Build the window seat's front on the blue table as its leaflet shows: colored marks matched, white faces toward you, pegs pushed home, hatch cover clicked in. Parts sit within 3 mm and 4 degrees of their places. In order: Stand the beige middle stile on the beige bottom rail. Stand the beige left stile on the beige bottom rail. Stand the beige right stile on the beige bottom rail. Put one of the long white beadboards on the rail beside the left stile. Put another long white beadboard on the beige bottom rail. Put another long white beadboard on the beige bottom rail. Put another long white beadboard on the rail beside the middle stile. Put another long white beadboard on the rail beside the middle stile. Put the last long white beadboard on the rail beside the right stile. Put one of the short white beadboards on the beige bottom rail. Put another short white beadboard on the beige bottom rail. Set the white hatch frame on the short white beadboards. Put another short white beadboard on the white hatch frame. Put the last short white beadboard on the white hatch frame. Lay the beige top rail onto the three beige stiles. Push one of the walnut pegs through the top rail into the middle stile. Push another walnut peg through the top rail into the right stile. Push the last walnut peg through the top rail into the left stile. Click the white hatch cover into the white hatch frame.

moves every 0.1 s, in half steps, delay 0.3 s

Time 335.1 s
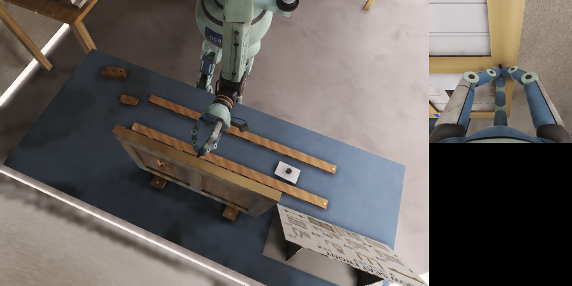C568 R494678319462500408454413519002t500492646i508505646m492504646e516594402

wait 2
R500500498
R499500494
R497500492
R495500489
R495500489
R495500489
R497500490
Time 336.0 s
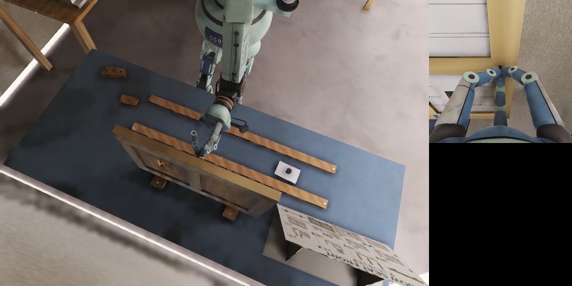C568 R494678318462500408454413519002t500492646i508505646m492504646e516595402

R497500490
R497500490
R497500490
R495500489
R495500491
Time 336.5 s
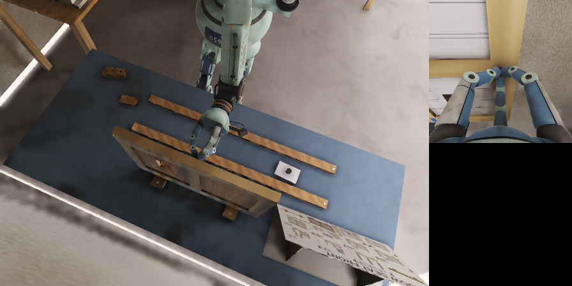C568 R493678315462500408454413519002t500492646i508505646m492504646e515595401

R497500492
R497500490
R497500492
hold
hold
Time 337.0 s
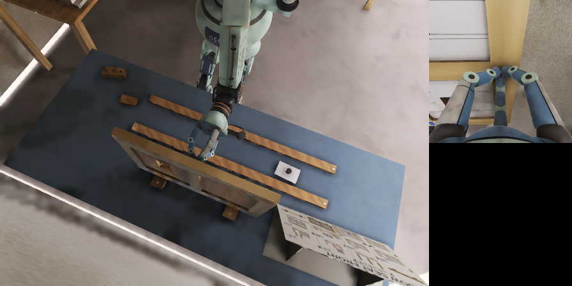C568 R492678313462500408454413519002t500492646i508505646m492504646e514596401

Rt500511494i485490489m516490488
Rt500505498i493496496m507496496
Rt500499500i501500500m499500500
Rt500497500i502501500m498501500
Rt500495500i504502500m496502500
Rt500494500i504502500m495503500
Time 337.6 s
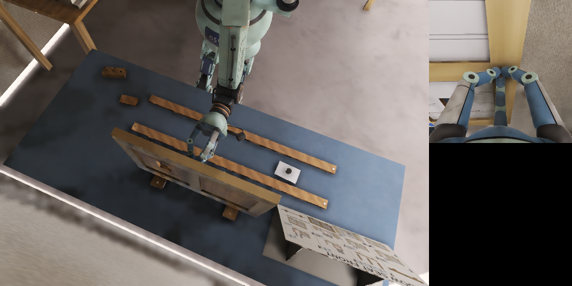C568 R491678312462501408454413519003t500492646i508505646m492505646e514596401

Rt500493501i505503500m494503501
Rt500493501m495503501
Rm496502501
Rt500495501i500500501m496502501
Rt500501500i497498499m502499499
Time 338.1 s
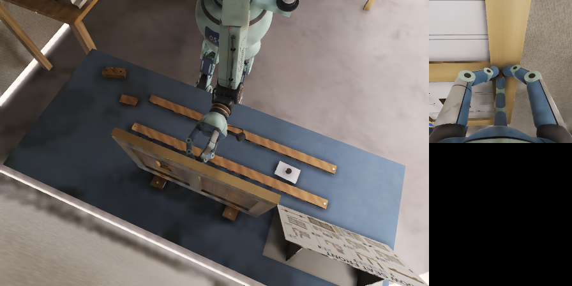C568 R491678312462501408454413519012t500487646i512507646m488507646e514596401

Rt500508497i488493494m511494495
Rt500516493i480489488m520489488
Rt500517491i480488486m521488486
Rt500494503i507504503m494504503
Rt500493504i508505504m492505504
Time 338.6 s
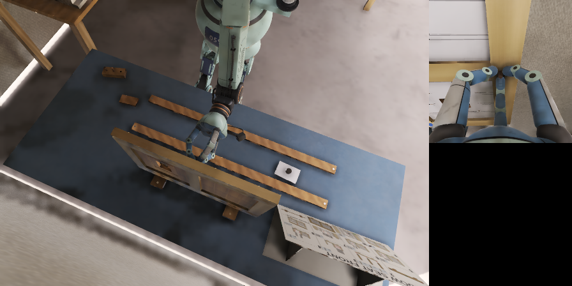C568 R491678312462501408454413519007t500488644i509505644m491505644e514597401

R502500502t500492505i509506505m491505505
R510500519t500493504i505503503m495503503
R514502540502500500500t500494502i500500501
R505506567508502497500t500500499i498499499m501499499
R489514587519504492500t500503498m502499499
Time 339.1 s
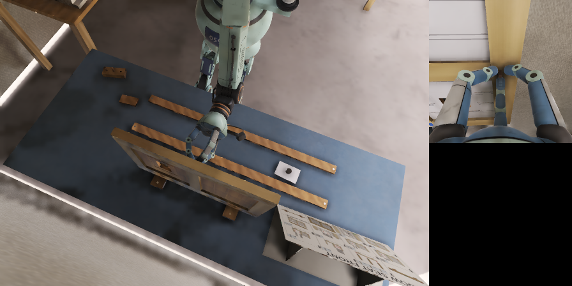C568 R492678313462500408454413519018t500484647i515509647m485509647e514596401

R456524596531506487500
R428534595540510482500
R414540596542514478500
R412540596540518478500
R412540598539520476500
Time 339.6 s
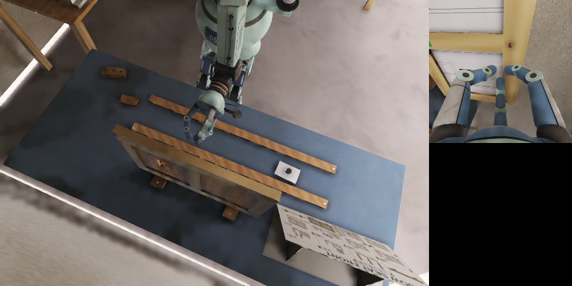C568 R487683334460520411448415505017t500484647i514508647m486508647e513587407

R414540598537520476500
R414540596535522475500
R412540596533524475500
R412538594531526475500
R412540594529526475500
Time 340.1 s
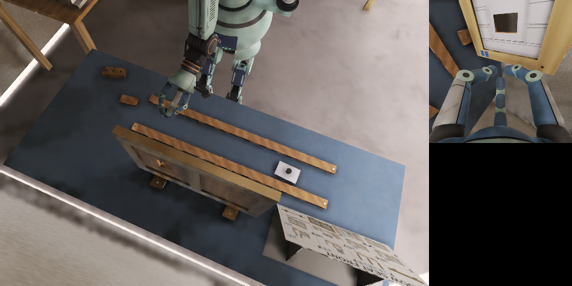C568 R463695361455558432430430487016t500484647i514508647m486508647e499575421

R412540594527528475500
R414540594527530475500
R412542596525530472500
R410542597521530472500
R410542597519532472500
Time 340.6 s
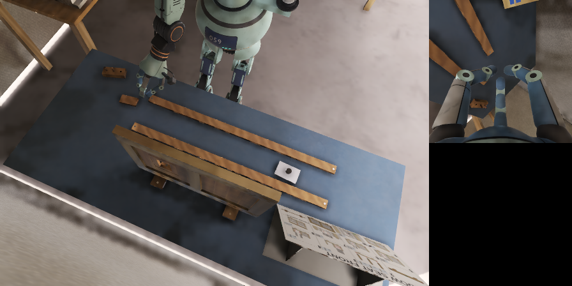C568 R439706387459582461413452490016t500484647i514508647m486508647e485572431

R412542596519532472500
R410542599515532471500
R409542601511530473500
R410544599511526473500
R414542594511524475500
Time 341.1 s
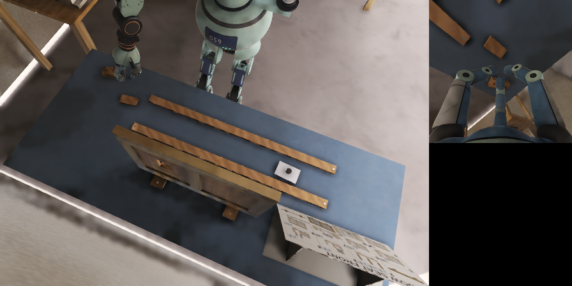C568 R415718414476596488403477510016t500484647i514508647m486508647e467579439

R428542581508520481500
R443544565505514486500
R466544539505508492500
R489538513
R500522500
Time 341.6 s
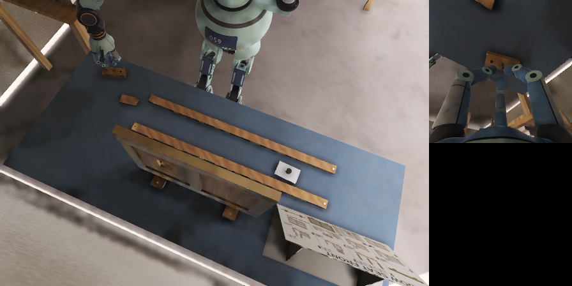C568 R393730439498600499405498531016t500484647i514508647m486508647e446595450

hold
hold
hold
R504520496
R509538495
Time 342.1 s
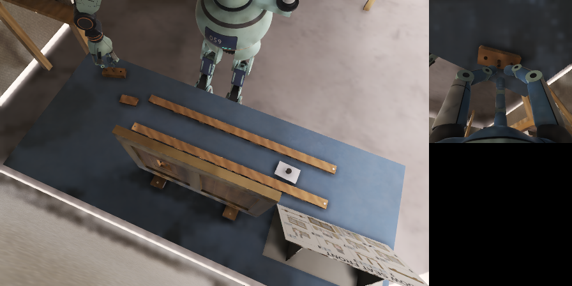C568 R391737442500600501406500533016t500484647i514508647m486508647e440603452

R504538496498498500500
R500528498
R500516500
hold
hold
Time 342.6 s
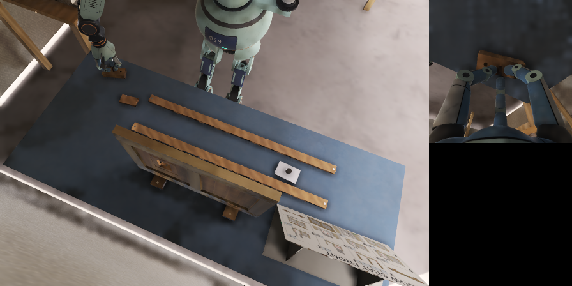C568 R392744442500600500405500533016t500484647i514508647m486508647e439607451

hold
Rt500505500i496497500m505497500
hold
Rt500505500i495497500m505497500
Rt500505500i495497500m506497499
Rt500505500i495497500m505497499
Rt500503498i496498497m505497497
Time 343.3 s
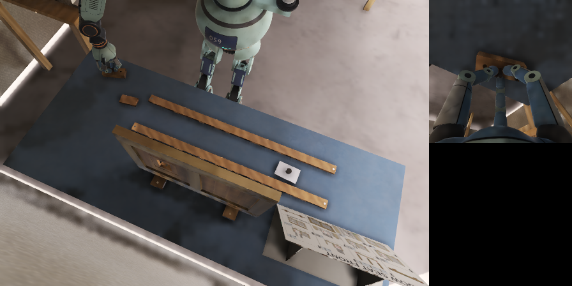C568 R392745442500600500405500533010t500487647i511506647m489507647e438609451

Rt500508495i489494492m511493492
Rt500513492i482490487m518489487
Rt500514492i481489487m519489487
Rt500514492
Ri482490488
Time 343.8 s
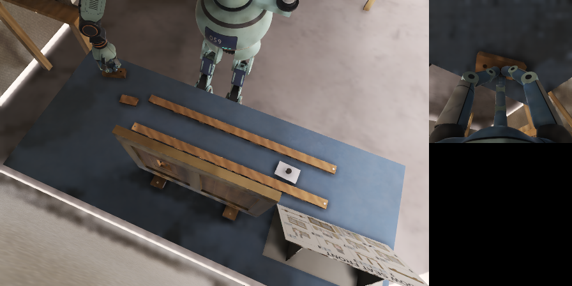C568 R392745442500600500405500533004t500490647i509505647m492505647e438609451

hold
hold
R500474498
R505448492500498502500
R524434464498488516500
R545432434497476528500
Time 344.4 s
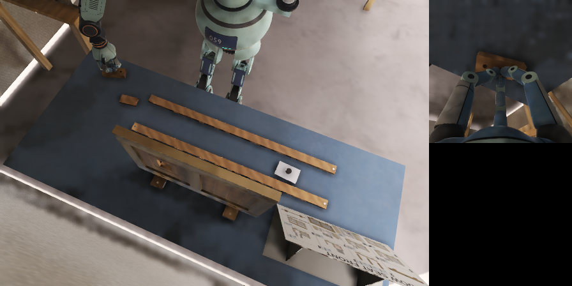C568 R392745442500600500405500533002t500491646i508504646m492505646e438609451

R561432412494470538500
R566432400488468543500
R569434398482470542500
R568438400480470540500
R567438398476468540500
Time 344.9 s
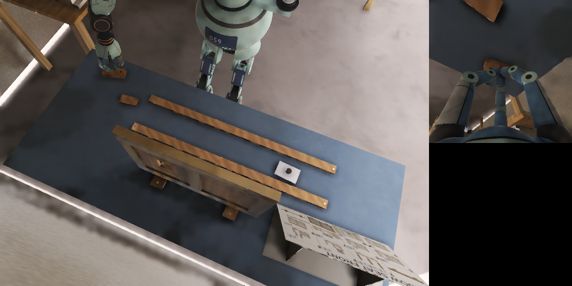C568 R400728429481598496403482518002t500491646i508504646m493505646e452590445

R564438400474466540500
R564440402472464539500
R562440402468464537500
R562440402464464535500
R560442402460464534500
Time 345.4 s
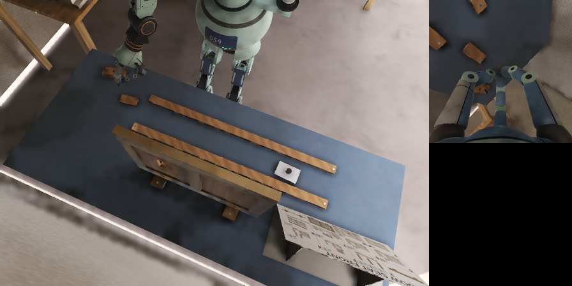C568 R418710401451581467415447497002t500491646i508504646m493505646e472577436

R560444404457466532500m517489488
R560444404453468529500
R560442402449468527500
R554448405449470525500
R535462413458476520500
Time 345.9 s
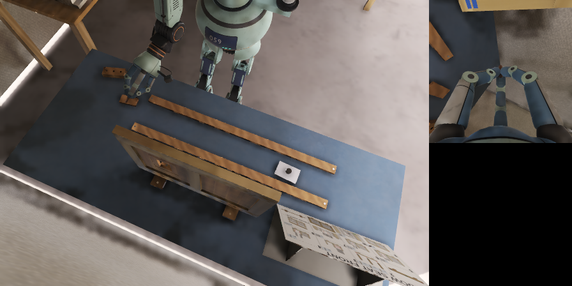C568 R435692373447545428439421496002t500491646i508504646m493505646e479578428

R511478427471484511500
R496490443483492504500
R488498461
R490502479
hold
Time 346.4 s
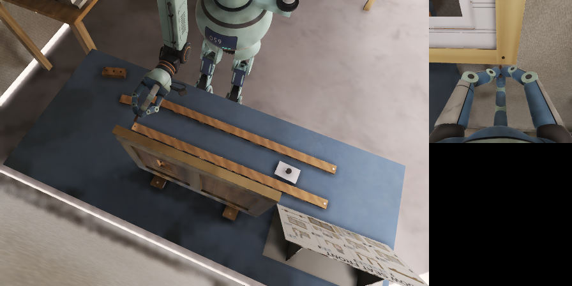C568 R447679349461503408453413517002t500491646i508504646m493505646e479590416

hold
hold
R500500500500500502500i481491488m516488489
R498500498
R489500491
R481498486
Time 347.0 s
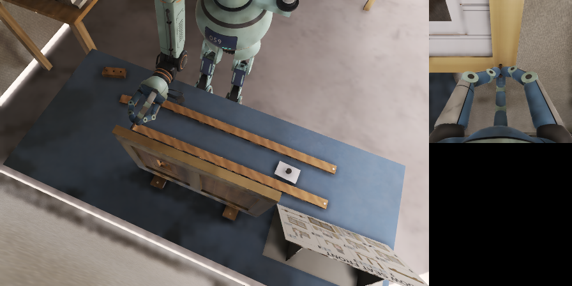C568 R445678343462501408453413518002t500491646i508504646m493505646e479592414

R487500491
hold
hold
hold
R500500498
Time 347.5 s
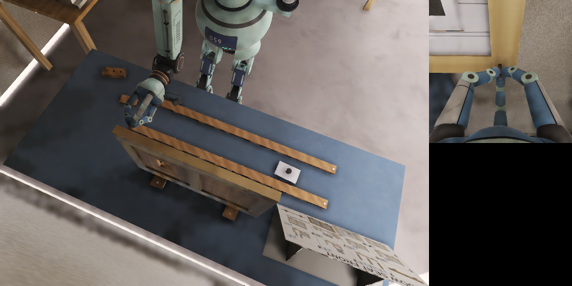C568 R443678341462500408454413519002t500491646i508504646m492505646e478593414

R499500494
R497500492
R495500489
R495500489
R495500489
R497500492
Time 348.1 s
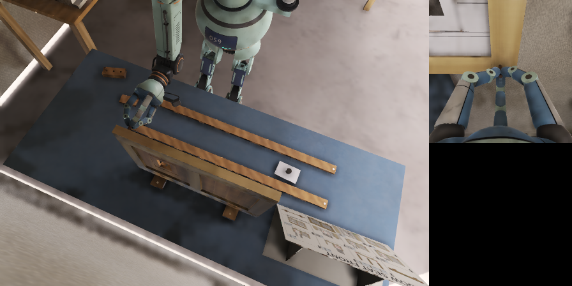C568 R442678340462500408454413519002t500491646i508504646m492505646e478593414

R497500492
R497500490
R495500489
R495500489
R497500492
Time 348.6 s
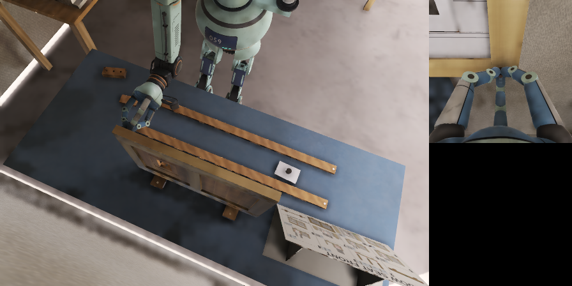C568 R441678337462500408454413519002t500491646i508504646m492505646e478594414

R497498492
R495498489
R497500492
hold
hold
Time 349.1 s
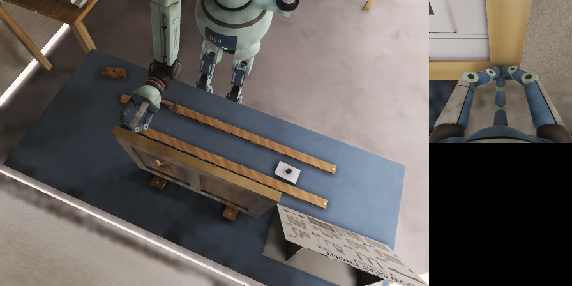C568 R440678334462500408454413519002t500491646i508504646m492505646e478595413

Rt500512493i484492490m514490490
Rt500505497i493497496m506496496
Rt500499500i501500500m499500500
Rt500497500i502501500m498501500
Rt500495500i504502500m496502500
hold
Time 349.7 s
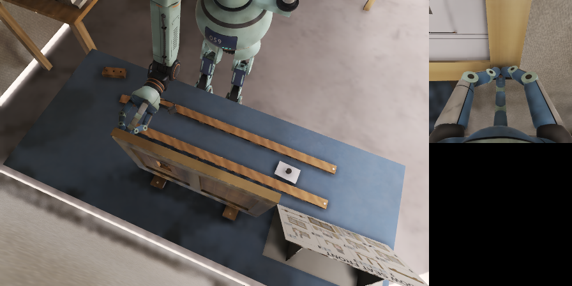C568 R440678334462500408454413519003t500491646i508504646m492505646e479595413

hold
Rt500497501m497502501
Ri501501500
Rm497501501
Rt500497501m497501501
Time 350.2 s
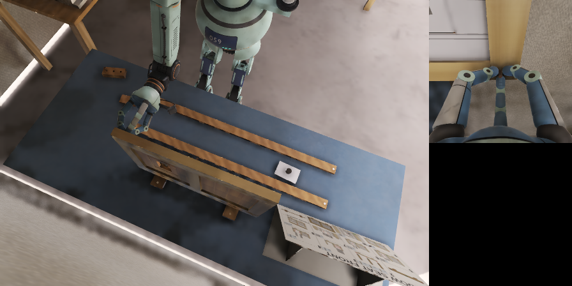C568 R440678333462500408454413519011t500486646i512506646m489507646e479595413

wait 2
R500500502t500497501i501501500m496502501
R506500517t500495501i502501500m495503500
R512502537502500498500t500495501
R512506561508504497500t500499500i502501500m499501500
R504514583517508494500t500501500m501499500
R478528594532516485500
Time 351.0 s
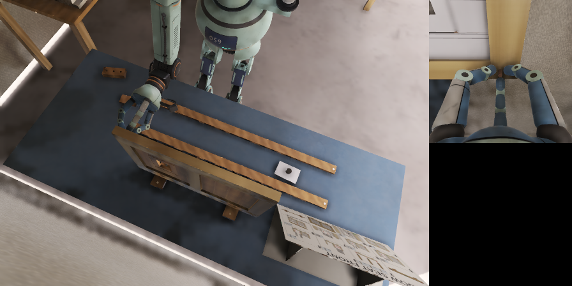C568 R441678336462501408454413518020t500481647i514508646m484509647e478594413

R452542598544526478500t500501500
R438548598547530475500m501500500
R438550598545530472500
R438550596543530470500
R438550596539532468500
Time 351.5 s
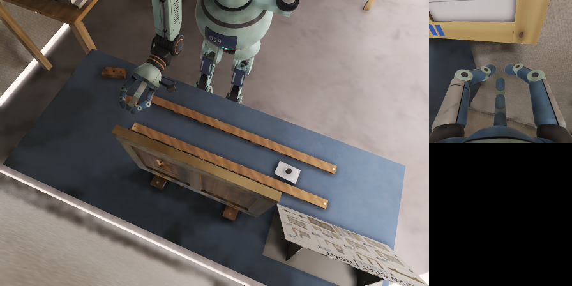C568 R435686360451530418445417503020t500482647i516509646m484509647e478584423

R436550600538534466500
R434550598534534465500
R434550596532534465500
R434550598530532463500
R434550598526530462500
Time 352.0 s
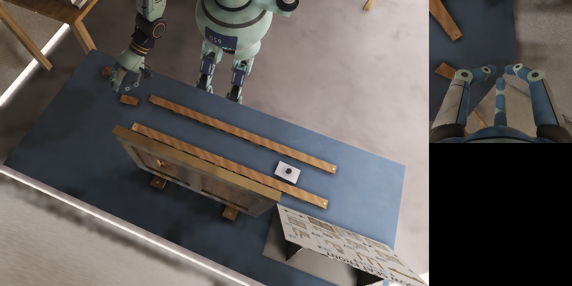C568 R417701388447570452423437494020t500482647i516509646m485509647e475576435

R432552600526530462500
R434552598522528462500
R434550600518528462500
R431550602514530461500
R436552596512530463500
